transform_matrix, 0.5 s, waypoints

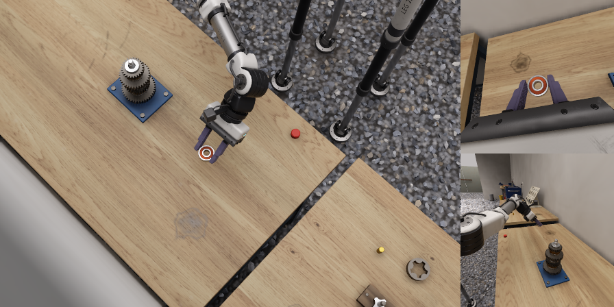R 803 49 143, 71 3 -71, 3 -100 0, 41. Base. Camera 1119 390 1528, -24 -20 -95, -69 72 2
matrix: 0.708 0.033 0.705 0.803 0.021 -0.999 0.025 0.049 0.706 -0.003 -0.709 0.143; gripper: 0.041
base: 0.000 0.000 0.000

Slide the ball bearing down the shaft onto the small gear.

matrix: 0.690 -0.200 0.695 0.784 -0.144 -0.980 -0.139 -0.133 0.709 -0.005 -0.705 0.220; gripper: 0.030
